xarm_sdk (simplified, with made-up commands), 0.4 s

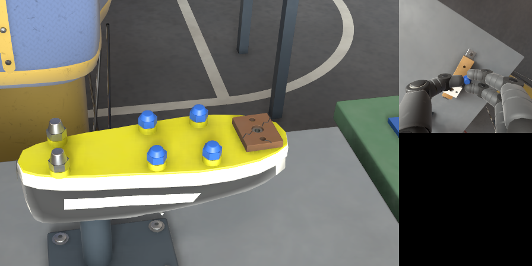R 501 -96 62, 0 0 -100, -88 -48 0, 3, tips 0 -15 159, 15 12 160, -15 9 160. Camera 1050 174 568, -77 16 -61, 17 99 4
arm.set_servo_cartesian([500.6, -95.6, 61.9, -179.8, 0.2, -61.6])
arm.set_gripper_position(14)
arm.move_thumb(0.0, -14.6, 158.9)
arm.move_index(15.2, 11.7, 159.8)
arm.move_middle(-15.2, 9.2, 160.1)

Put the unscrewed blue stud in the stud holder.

arm.set_servo_cartesian([513.5, -103.2, 31.8, -179.9, 0.2, -61.6])
arm.set_gripper_position(0)
arm.move_thumb(0.0, -10.4, 157.1)
arm.move_index(15.2, 6.9, 157.1)
arm.move_middle(-15.2, 6.4, 158.4)
